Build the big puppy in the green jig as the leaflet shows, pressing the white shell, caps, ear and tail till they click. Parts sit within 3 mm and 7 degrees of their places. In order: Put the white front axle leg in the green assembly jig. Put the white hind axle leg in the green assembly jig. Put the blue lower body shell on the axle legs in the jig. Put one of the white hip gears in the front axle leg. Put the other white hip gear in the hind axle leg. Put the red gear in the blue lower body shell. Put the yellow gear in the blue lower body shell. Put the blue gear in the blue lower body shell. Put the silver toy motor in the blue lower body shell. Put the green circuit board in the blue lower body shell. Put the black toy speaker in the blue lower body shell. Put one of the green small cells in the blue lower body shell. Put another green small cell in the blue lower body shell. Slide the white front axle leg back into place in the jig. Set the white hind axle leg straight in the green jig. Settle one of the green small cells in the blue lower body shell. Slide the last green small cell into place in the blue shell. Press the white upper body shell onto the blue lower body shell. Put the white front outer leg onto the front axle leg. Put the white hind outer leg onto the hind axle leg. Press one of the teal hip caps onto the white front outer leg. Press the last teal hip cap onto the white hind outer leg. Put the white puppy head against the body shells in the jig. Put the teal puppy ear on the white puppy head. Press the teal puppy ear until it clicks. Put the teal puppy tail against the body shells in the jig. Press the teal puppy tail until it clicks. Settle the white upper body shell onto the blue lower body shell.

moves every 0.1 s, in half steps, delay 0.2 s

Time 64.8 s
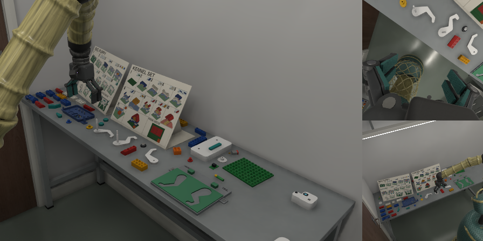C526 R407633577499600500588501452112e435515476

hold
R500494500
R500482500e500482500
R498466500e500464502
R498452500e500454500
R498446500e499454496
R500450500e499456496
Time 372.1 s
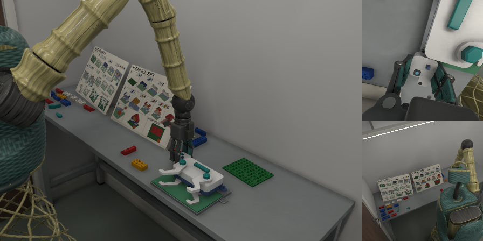C526 R506681550500600500427500431055e469511527

hold
hold
R498500498
R495500497
hold
R498500500500500500511
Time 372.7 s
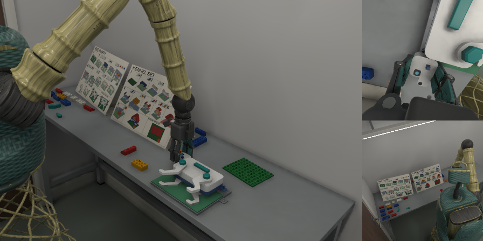C526 R506681550500600500427500431055e469511527

R500500500
hold
hold
hold
hold
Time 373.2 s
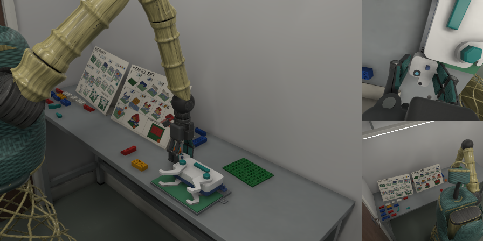C526 R506681550500600500427500431066e469511527

R498476500
R496454501500498500500
R484446502500494500500
R466456505500488500508
R443476513500480500500
R426494517500472500512
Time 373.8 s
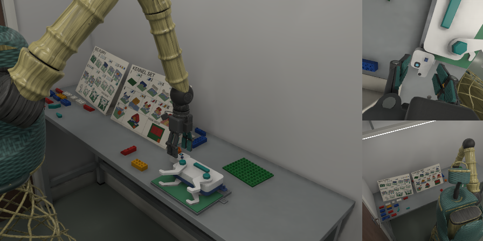C526 R504672550500600500430500429066e464505524

R418506518500470500500
R421512516500470502500
R435520512500476502500
R455526508500484500500
R475528506500490500500
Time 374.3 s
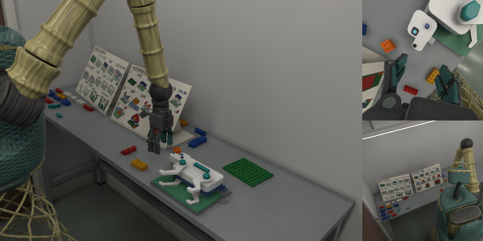C526 R482673555500600500452500412079e454500530

R491522504
R496514501500500502500
hold
hold
hold
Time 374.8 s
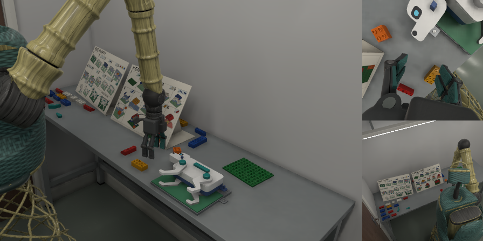C526 R479678555500600500456500410079e456504534

B499500503
B496500511
B492500523
B487500535
R498498502 B483499547
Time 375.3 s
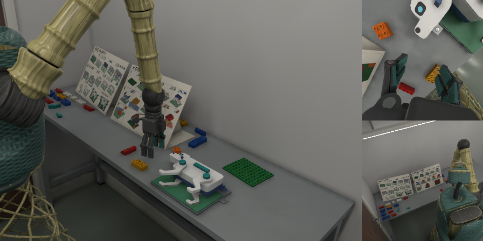C526 R477678558500600500458500409079e455504535

B480499557
R498500502 B477499563
B475498569
R498498500500498500500 B474498574
B473498575
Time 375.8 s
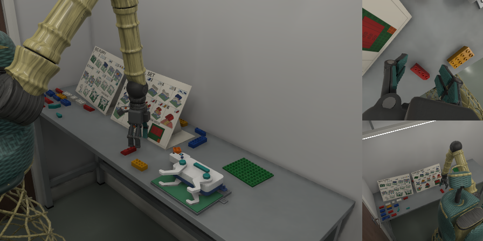C526 R458678579500600500477500403079e443504550

B473498574
B473498574
B474498569
B477498563
B480499554
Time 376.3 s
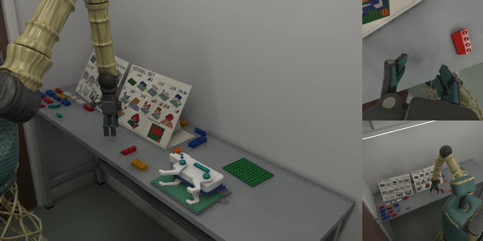C526 R425678601500600500506500400079e418504569

B483499545
R502500498 B487499536
B491499525
R502502500 B496500512
R504502499500502500500
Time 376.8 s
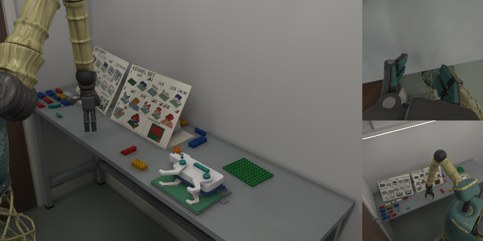C526 R401678608500600500524500403079e399504577

hold
hold
hold
R481500523500494500500
R461500546500488500500
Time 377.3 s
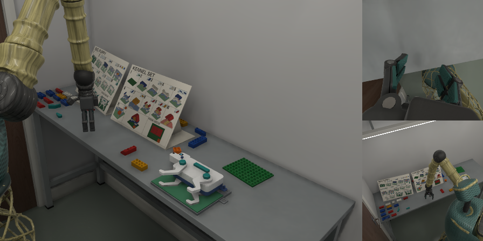C526 R400678609500600500524500403079e397504577

R445500564500484500500
R438500569500482500500
R437500574500480500500
R435500576500480500500
R435500574500480500500
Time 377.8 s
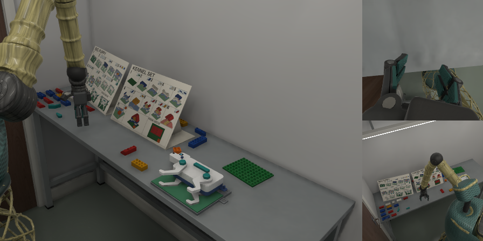C526 R388678623500600500537500407079e389506582

R435500574502480500500
R435500576502480502500e479524523
R435500574500480502500e485528526
R437500574500480502500e481528527
R437500574502480500500e477530526
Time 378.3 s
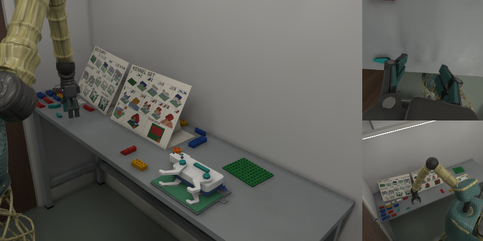C526 R369678644500600500554499416079e379512589

R441500566502482500500e479530523
R448500559502484502500
R460500548502488502500
R471500535500492500500
R484500518500496500500
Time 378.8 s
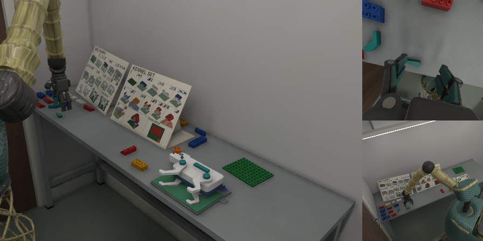C526 R354678662500600500567500426079e373520595

hold
hold
hold
hold
hold
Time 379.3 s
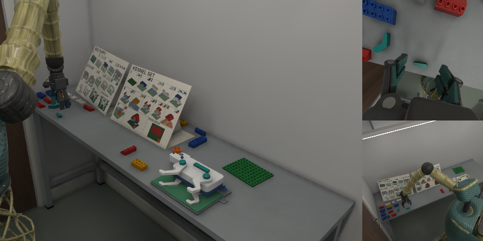C526 R351678666500600500569500428079e371523597

hold
hold
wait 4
R484514485500502500486
R470530474500506500481
R469538478500506500500
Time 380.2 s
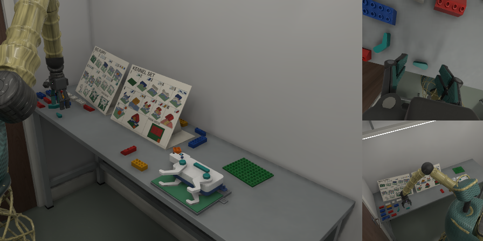C526 R350678665500600500569500428079e372523597

R479540486
R492540494500502502500
R500534498
R500518500
hold
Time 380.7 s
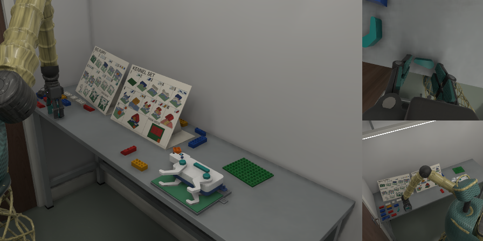C526 R345690661499600500566500425060e365529601

hold
R500500498500500500480
R500500500
hold
hold
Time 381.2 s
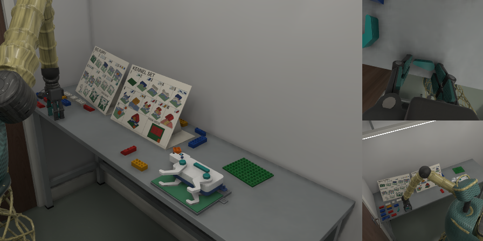C526 R345690661499600500566500425055e365529601

hold
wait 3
R500474498
R503450497
R523442485500506500500
R544452468500514500500
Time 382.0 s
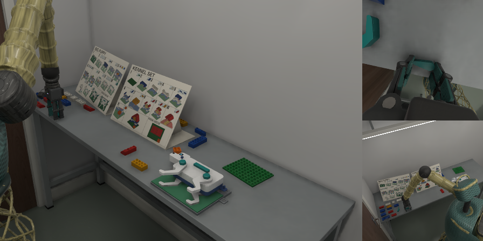C526 R345687661499600500566500425048e366525599

R568466454500520500500e538454467
R582480445500522498500e547462471
R589490439498524500500e545468473
R589492439498526500500e541472474
R589494439500526498500e543474474
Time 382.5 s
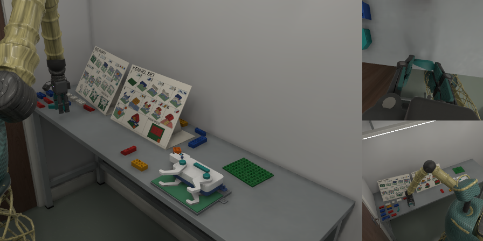C526 R359677652500600501556501417048e373515591

R589494439500524498500e543476474
R589494439498524500500
R589492439500526500500
R589494439500526498500
R587494440498526498500
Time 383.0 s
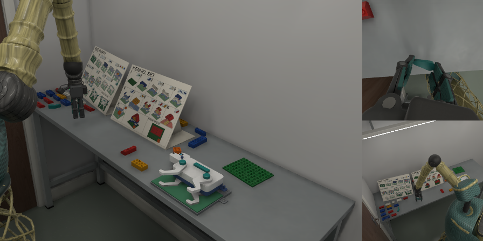C526 R384675635499600500534501406048e387508584

R587494441500526498500
R589494439500524498500
R589494439500524500500
R587494440498526500500
R587494440498526498500e558490465
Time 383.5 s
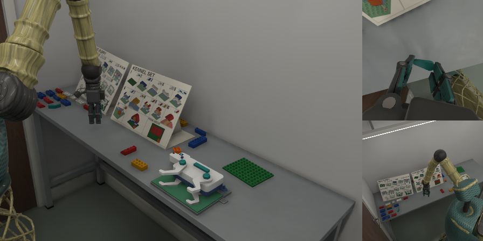C526 R409674618500600501511501401048e401503576

R589494441500524498500e557492463
R587494440500524498500e553492462
R587494440500526498500e550494460
R587494441500526498500
R589494441498524498500
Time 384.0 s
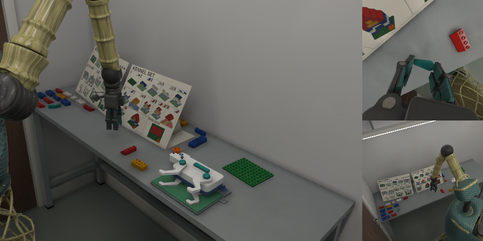C526 R436672600499600501484501401048e422500562

R587494441498524498500
R587494441500526498500
R589494441500526498500
R589494441500524498500
R589494441500524498500
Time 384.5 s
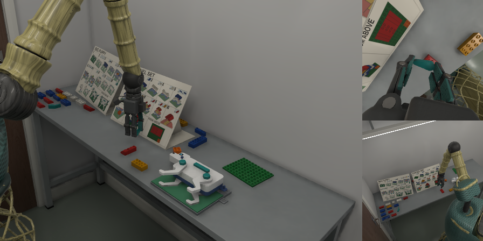C526 R458671585500600501463500407048e434500551

R587494441498526500500e542504452
R590492443498526500500e542506452
R589494441500524498500e537508457
R588494443500524498500e534508460
R586496444498524498500e533512464
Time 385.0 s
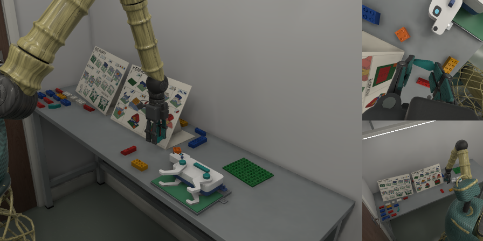C526 R483670568499600500441500419048e447501537

R577500450498522498500
R563506459500518498500
R541512474500512498500
R521516485500506498500
hold
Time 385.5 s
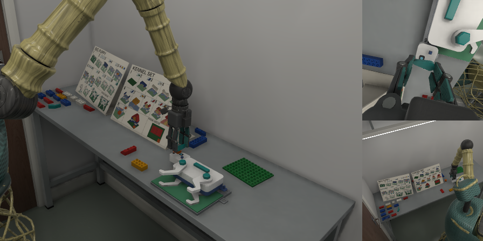C526 R506670552499600500425500434048e458505526

R500502500
R498498500
hold
hold
hold
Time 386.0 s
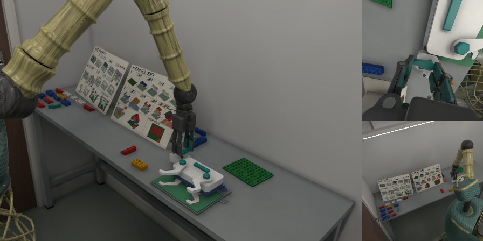C526 R508672551500600500424500435048e459506526

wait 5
R498498500
hold
hold
R498500500
R498504498
R498508498
R498508500
R498510500
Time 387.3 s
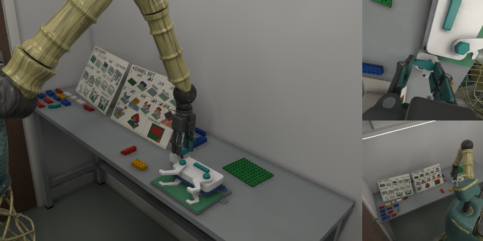C526 R508673551500600500424500435048e459507526

R498510500
R498510500
R500498500
R500498498
hold
